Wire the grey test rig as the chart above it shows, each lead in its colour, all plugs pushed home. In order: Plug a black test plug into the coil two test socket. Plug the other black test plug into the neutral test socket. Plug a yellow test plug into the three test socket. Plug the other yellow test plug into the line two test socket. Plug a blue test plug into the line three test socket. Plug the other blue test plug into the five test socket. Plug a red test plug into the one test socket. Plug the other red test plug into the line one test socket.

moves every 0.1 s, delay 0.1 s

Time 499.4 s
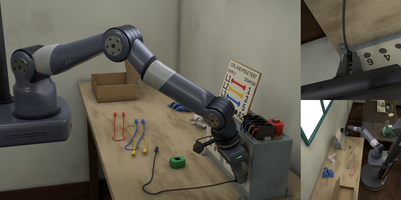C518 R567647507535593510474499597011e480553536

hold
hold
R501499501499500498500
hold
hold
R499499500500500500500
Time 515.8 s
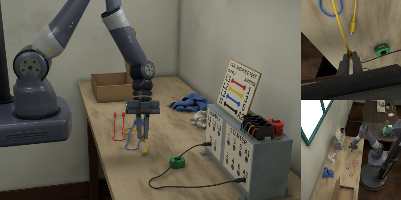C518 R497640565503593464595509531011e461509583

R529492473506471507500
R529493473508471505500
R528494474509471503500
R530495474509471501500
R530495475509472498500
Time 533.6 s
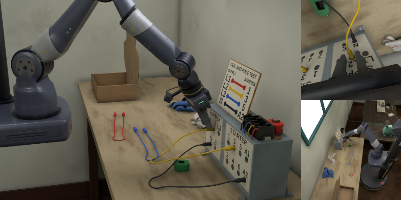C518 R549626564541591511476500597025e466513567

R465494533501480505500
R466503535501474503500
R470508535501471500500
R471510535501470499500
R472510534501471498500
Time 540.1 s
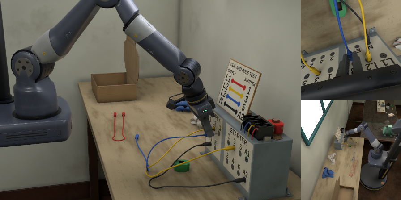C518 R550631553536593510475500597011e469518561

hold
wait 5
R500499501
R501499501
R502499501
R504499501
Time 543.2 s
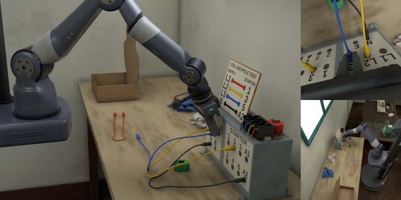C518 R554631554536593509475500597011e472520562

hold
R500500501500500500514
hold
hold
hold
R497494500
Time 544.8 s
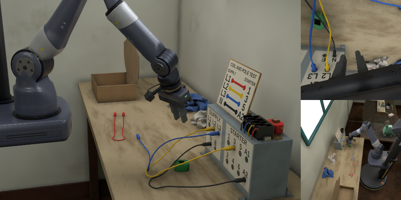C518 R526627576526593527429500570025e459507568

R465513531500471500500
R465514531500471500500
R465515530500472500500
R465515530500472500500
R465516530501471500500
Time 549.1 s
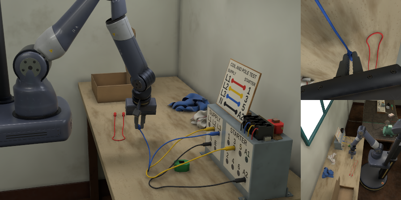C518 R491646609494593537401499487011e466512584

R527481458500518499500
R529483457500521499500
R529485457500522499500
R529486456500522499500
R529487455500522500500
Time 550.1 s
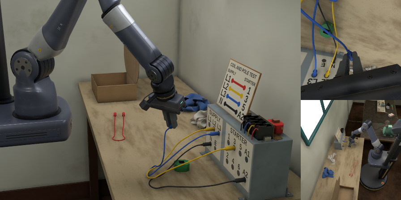C518 R521628562522593531420499560011e458507560

R529490454500522499500
R529492454499522499500
R529494454499523500500
R528496454500522500500
R527502454500519500500
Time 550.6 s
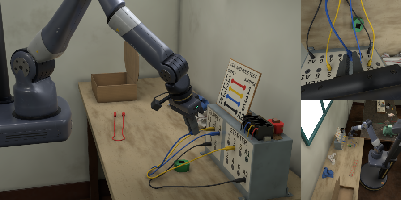C518 R537623537533593519452500587011e460512551

R527509457499515500500
R529516464499511499500
R530519474500507499500
R527514487
R520505498
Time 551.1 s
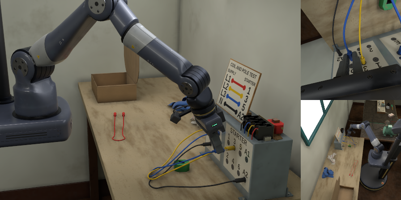C518 R553629516537593510476499597011e470527542

R511501503
hold
R499499501
hold
hold
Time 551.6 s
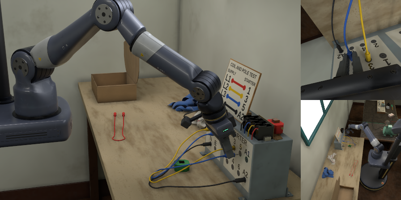C518 R559631515537592510476500597011e473532542

hold
R499499501
hold
R498499501
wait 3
R501498500
R502498501
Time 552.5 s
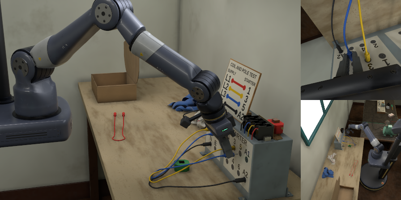C518 R558631515537592510476500597011e473531542

R503498502
R504499502
R505499501
R505499501
R505499502
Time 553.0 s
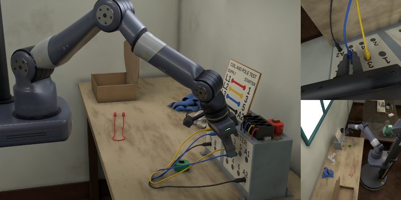C518 R561630516537592510476499597011e474533542

R505499502
R506499502
R506499502
R508499502
R509499503
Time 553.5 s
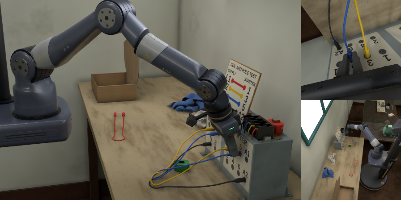C518 R563630516536593510476499597011e475535542

R508499503
R510499503
R512499504
R501500501500500500500
R501500501500500498500
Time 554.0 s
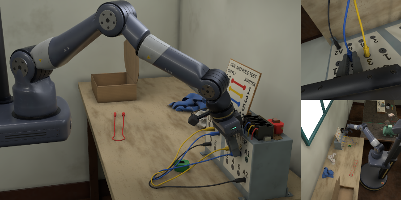C518 R563630516534593510476499597011e476536543

R501500501
hold
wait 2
R501499501500501498500
hold
hold
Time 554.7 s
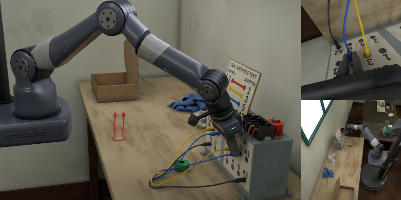C518 R563630516536593509476500597011e476535543

R499499500500500500500
hold
hold
hold
R499499500500500500514
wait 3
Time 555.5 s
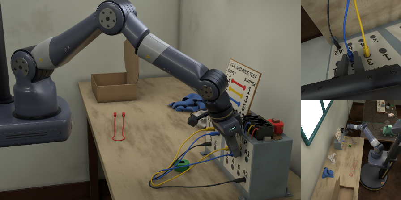C518 R563630516536593509476500597020e475535543

hold
R496492501500500499500
R492483502
R483480513500499500500
R475482528500498500500
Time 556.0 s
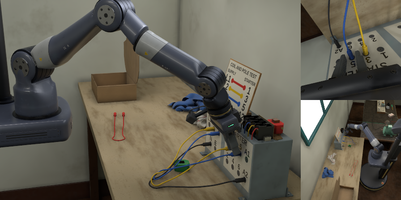C518 R562627517537592509476500597025e474532543

R470487539500497500500
R470493544500495500500
R470497546500491500500
R471499546500489500500
R471501547500487501500
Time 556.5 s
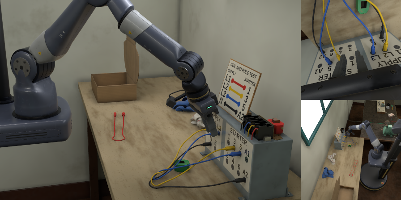C518 R547621537536592512468500595025e464515554

R471502547500486501500
R471503547501486501500
R471503547501485501500
R472504547501485502500
R472504547501485502500
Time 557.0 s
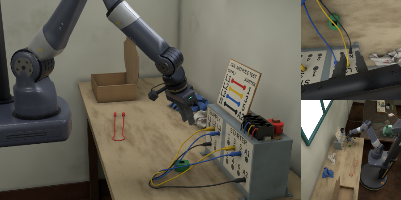C518 R532623564531593521444500583025e458507564

R472505547501485502500
R472505546501485502500
R472505546501485503500
R471506547500485503500
R472506546500486502500
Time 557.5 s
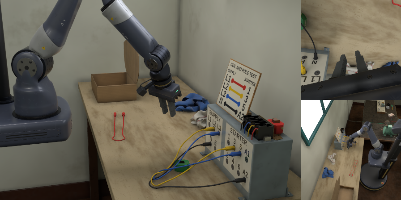C518 R517626590519594529423496564025e455503575

R472506547500485502500
R472506546500485503500
R472506546501485503500
R472507546501485502500
R472508545500486501500
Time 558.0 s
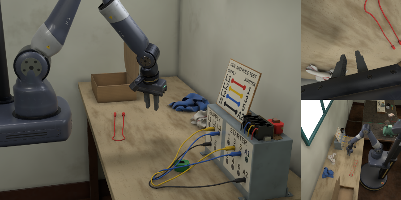C518 R502630616506594533409492540025e454503588

R472508545500486502500
R472508545500485502500
R473509545499485502500
R473510544499486502500
R474511545500488500500
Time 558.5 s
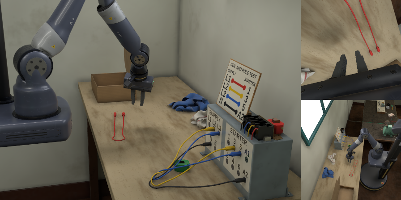C518 R487635641494595531401490513025e452506603

R475512545502490498500
R477514543505493494500
R480516542508496491500
R486517531506498493500
R492517518503499497500
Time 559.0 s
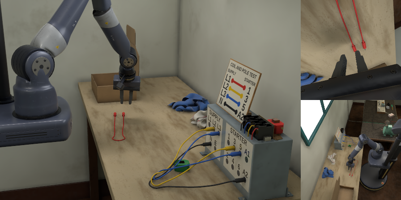C518 R474643666496594535400497496025e449512620

R497511508
hold
hold
hold
hold
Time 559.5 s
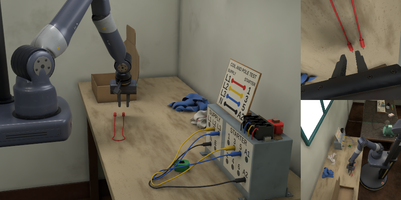C518 R472648672498593537400500495025e449516625

hold
R501499498
hold
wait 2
R499505500
R498513502500499499500
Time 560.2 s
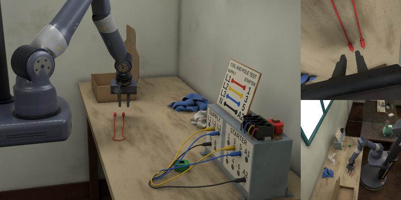C518 R472648671498593537400499495025e449516625

R498520503500498499500
R499522504
R499518503500499500500
R499512502
R500505501
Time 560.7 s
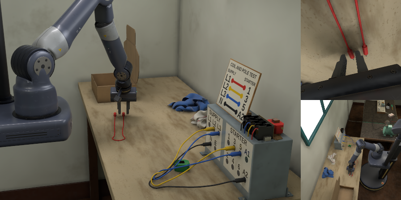C518 R471657673497593537400500493025e453524630

hold
hold
R500499499501500500475
hold
R499499498500500500500
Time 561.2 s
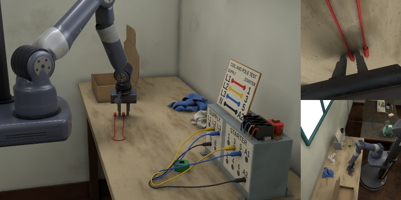C518 R471659674497593538400500493021e453525631

hold
R500499499
hold
hold
hold
R499490499
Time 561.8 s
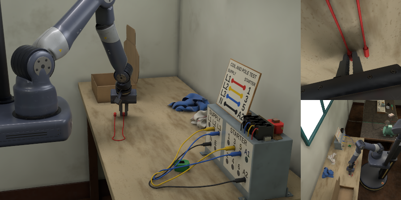C518 R471659674497593537400500493011e453525631

R499479499499500501500
R499471496496501504500
R499466492492502508500
R503467478491504509500
R507475461492506508500
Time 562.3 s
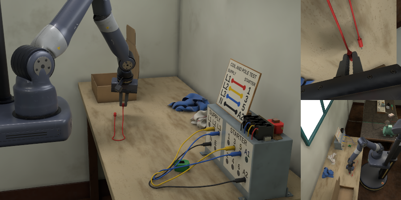C518 R471645672491595530400492495011e449517626

R509481452495509506500
R511485449498512502500
R512488449499513500500
R512490450499514500500
R512491450499515500500
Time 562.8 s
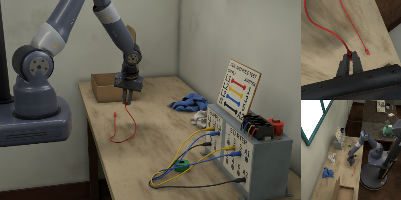C518 R477637645490596527402485516011e449507609

R513491449500515500500
R514491450500515500500
R516492450500515500500
R517494451500515500500
R520494451500515499500
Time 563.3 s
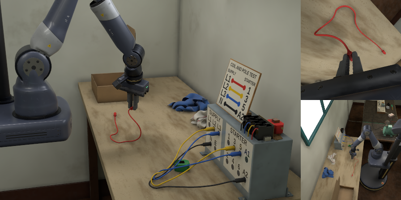C518 R485632618498596529411485543011e449501592

R522495452500515499500
R523496452500515498500
R525497453500515498500
R527497454499515498500
R528498454499515498500
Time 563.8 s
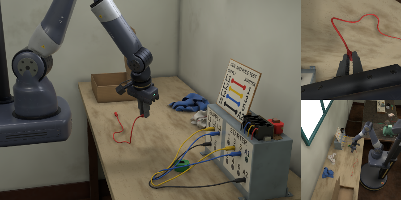C518 R498630591509595529427486567011e451500577

R529499455499515497500
R531500456498515497500
R532500456498515498500
R533501456498515498500
R534501458498515497500
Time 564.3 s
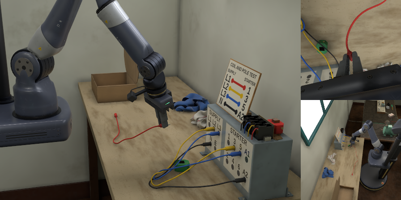C518 R514629566520595523448490585011e455504565

R535501459498514497500
R535501460498513497500
R537501461498511496500
R539500463498509495500
R540500468498507494500
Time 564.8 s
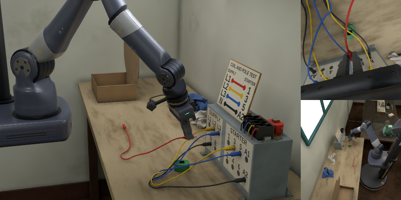C518 R534630544530594514470496595011e462512556

R542500474498504495500
R537500485498502496500
R528500495
R515499502
R505499502
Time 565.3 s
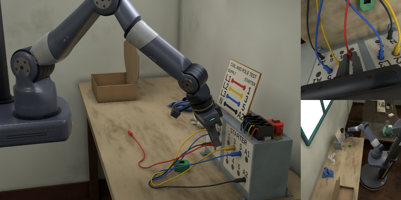C518 R553631534537593509475500597011e470522552

hold
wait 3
R498499501
hold
R499499501
hold
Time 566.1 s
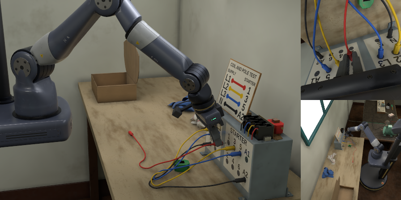C518 R554630535537593509475500597011e471523552

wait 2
R500499500
R502499500
R504499501
R504499502
R504499502
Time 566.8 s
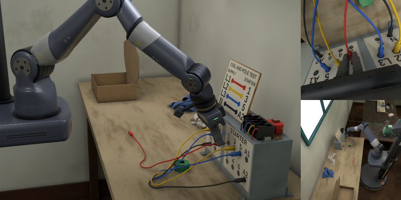C518 R555630535537593509475500597011e471523552

R504499502
R505500502
R506500502
R506500502
R506500502
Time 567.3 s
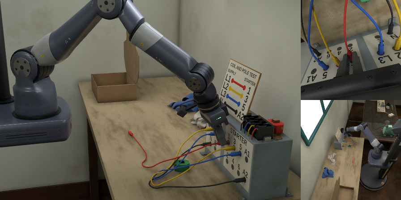C518 R557630536536593509475500597011e473525552

R508500503
R509500503
R509500503
R510500504
R513500504
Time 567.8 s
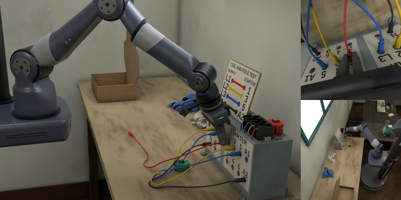C518 R559630536535593509475500597011e474526553

R501500501500500500500
R501500501500500498500
hold
hold
hold
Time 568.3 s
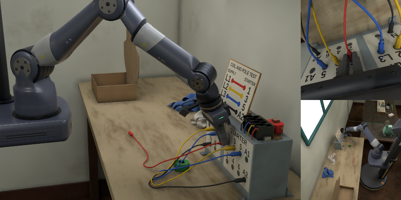C518 R559630536535593509475500597011e474526553

hold
R501500502501500498500
hold
R501499502500500499500
hold
hold
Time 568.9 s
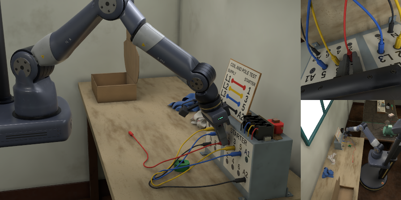C518 R559630536536593509476500597011e473526553

R499499500500500500500
hold
hold
hold
R499499501500500500514
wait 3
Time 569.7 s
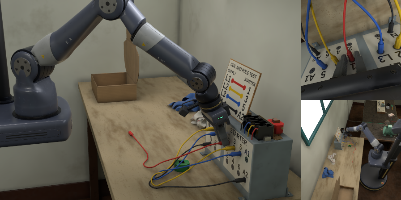C518 R559630536536593509476500597025e473526553

hold
R496492500
R492484500501499499500
R481479509501497499500
R469481522500495500500
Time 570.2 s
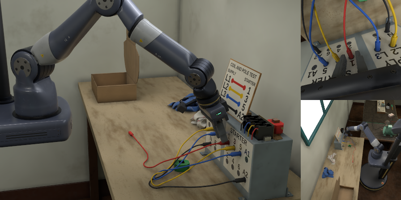C518 R556626536537593510474500597025e471523553

R462487534500488500500
R460496539500480500500
R460502542500475500500
R461504543500471500500
R462506542500469500500
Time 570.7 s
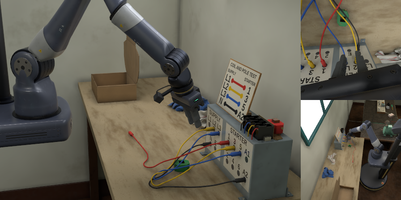C518 R536623557532593521444500583025e461510560

R462508542500469500500
R462509543501469501500
R462510542501470501500
R462511542500470500500
R462511542500469500500
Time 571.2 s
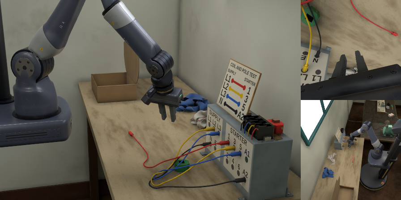C518 R515628580514593535408500539025e458506567

R462512541500469500500
R462514540501469500500
R463515539501470500500
R464517538500472500500
R466519536500478500500
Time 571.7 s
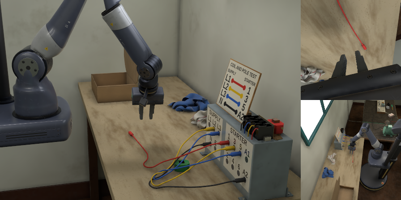C518 R495636603493593537402500481025e459507578

R470522534500484500500
R478523525500490500500
R487520515
R494512506
hold
